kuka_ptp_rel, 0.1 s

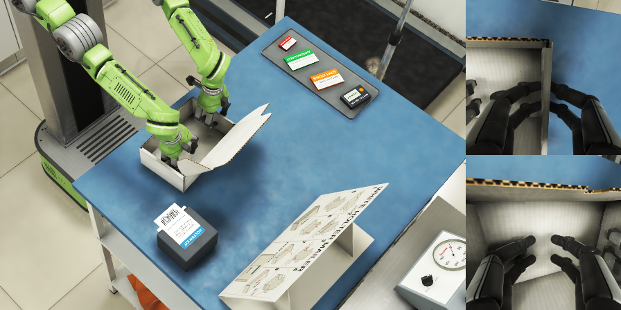R joints -1 10 52 20 49 -100 -66, 561 -108 23, -2 30 -95, -11 95 30, 23, tips 18 -19 146, 18 20 146, -18 20 146, -18 -21 147. L joints -20 16 30 49 37 -117 -25, 543 33 36, 1 3 -100, -9 100 3, 3, tips 19 11 142, 18 -9 141, -18 -8 141, -18 11 141. Torso joints 805. Base. Camera 1257 -806 1581, -32 43 -84, 73 67 7

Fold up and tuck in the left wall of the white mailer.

R: GRIP(36.7)
L: PTP_REL {A1 -0.26, A2 -0.64, A3 0.14, A4 0.86, A5 -0.95, A6 0.69, A7 -0.10}
L: GRIP(0.0)
L: SET_thumb({thumb_x 0.0, thumb_y 1.9, thumb_z 0.9})
L: SET_index({index_x 0.0, index_y -1.9, index_z 0.9})
L: SET_middle({middle_x 0.0, middle_y -2.0, middle_z 1.0})
L: SET_ring({ring_x 0.0, ring_y 3.0, ring_z 1.0})
